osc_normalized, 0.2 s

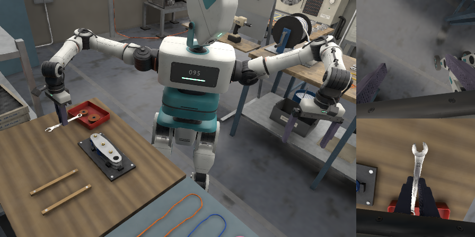R 289 -550 69, 0 1 -100, -57 -82 -1, 13. L 398 429 242, 0 0 -100, 0 -100 0, 128. Base. Camera 1155 -7 845, -79 -3 -61, -11 99 9

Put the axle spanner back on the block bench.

[0.044, -0.177, -0.068, -0.007, -0.002, -0.224, 1.00, 0.000, 0.000, 0.000, 0.000, 0.000, 0.000, -1.00, 0.000, 0.000, 0.000]
